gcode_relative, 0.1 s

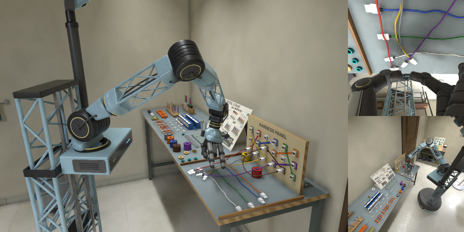R 566 252 98, -22 -14 -96, 40 -92 4, 16, tips 0 -21 158, 30 125 157, 0 19 160, -30 125 157. Base. Camera 555 -997 719, -12 95 -29, 99 11 -4

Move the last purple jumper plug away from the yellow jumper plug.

G91 G1 X-7.2 Y-5.0 Z-11.5 A0.1 B-0.4 C-5.8 S15.9
